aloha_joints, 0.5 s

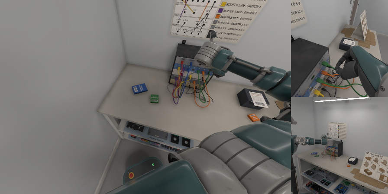R joints -30 87 28 116 40 -109 151, 402 -553 244, 41 -33 -85, -57 -82 5, 0, tips 16 41 122, 17 53 122, 6 43 71, -10 40 63, -21 39 57. Torso joints 721. Base. Camera 119 -33 631, 53 -21 -82, -37 -93 0
[-0.528, 1.513, 0.493, 2.025, 0.698, -1.896, 2.639, 0.00, 0.016, 0.041, 0.122, 0.017, 0.053, 0.122, 0.006, 0.043, 0.071, -0.010, 0.040, 0.063, -0.021, 0.039, 0.057, 0.721, 0.000, 0.000, 0.000]

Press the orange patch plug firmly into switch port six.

[-0.529, 1.513, 0.493, 2.024, 0.698, -1.896, 2.639, 0.11, 0.015, 0.028, 0.124, 0.015, 0.065, 0.125, 0.006, 0.044, 0.074, -0.010, 0.040, 0.066, -0.021, 0.039, 0.060, 0.721, 0.000, 0.000, 0.000]
